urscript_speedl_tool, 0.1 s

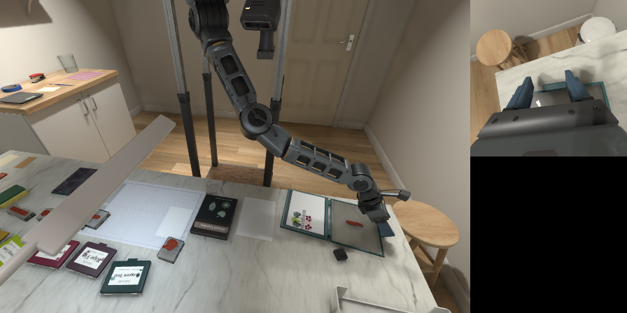R 506 622 438, 59 78 -20, -34 2 -94, 64. Camera 659, -1 60 80, 100 1 0

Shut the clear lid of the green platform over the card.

speedl(in_tool([-0.034, 0.023, 0.034, 0.00, 0.00, 0.00]), a=5)
rq_move(90)
